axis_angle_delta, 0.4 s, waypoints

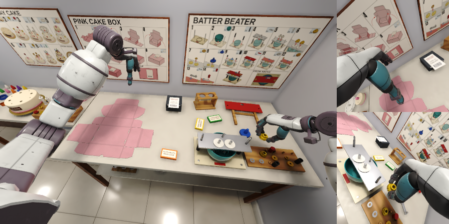R 514 -421 201, 1 0 -100, 86 52 0, 24, tips 21 34 153, 34 79 155, 8 79 154. L 742 286 348, 0 0 -100, -100 0 0, 119, tips 21 13 152, 30 -130 154, 6 -130 154. Base. Camera 104 9 749, 68 8 -73, 12 -99 0

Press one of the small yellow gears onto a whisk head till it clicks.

right position: -1.0 8.0 4.5; rotation: -0.02 -0.02 1.00 5.9; gripper: 1.0; thumb: 0.2 1.4 -0.3; index: -0.1 -0.7 -0.2; middle: 0.0 -0.5 -0.2
left position: 0.0 0.1 0.0; rotation: -0.31 -0.94 0.10 0.1
base: 0.0 0.0 0.0
